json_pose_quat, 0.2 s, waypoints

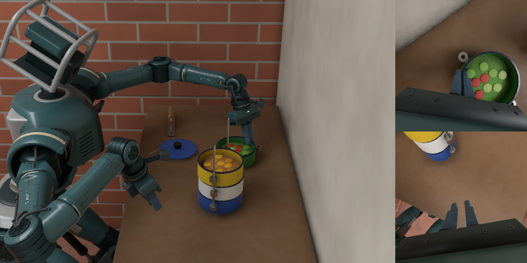R 344 -246 920, 30 22 -93, 59 -81 0, 18. L 630 233 834, 24 -26 -94, -74 -67 -1, 2. Base. Camera 490 -1352 1775, -2 87 -50, 100 3 0
{"right": {"position": [0.344, -0.246, 0.920], "rotation": [0.060, -0.934, -0.303, -0.181], "gripper": 0.018}, "left": {"position": [0.630, 0.233, 0.834], "rotation": [0.068, 0.898, -0.401, 0.166], "gripper": 0.002}, "base": [0.000, 0.000, 0.000]}

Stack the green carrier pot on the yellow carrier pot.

{"right": {"position": [0.344, -0.246, 0.919]}, "left": {"position": [0.630, 0.233, 0.846], "rotation": [0.067, 0.899, -0.399, 0.167], "gripper": 0.000}}
